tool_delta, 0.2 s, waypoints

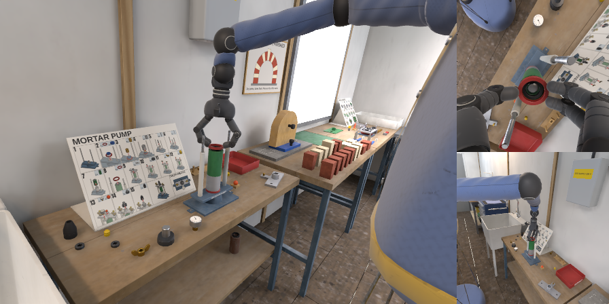R -18 293 906, -2 100 -3, -98 -1 17, 46, tips 0 -36 159, 15 33 161, -15 34 161. Base. Camera 528, 3 33 94, 100 -9 0

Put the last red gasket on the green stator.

R500500500500499500485t500503499i500496498m500498499
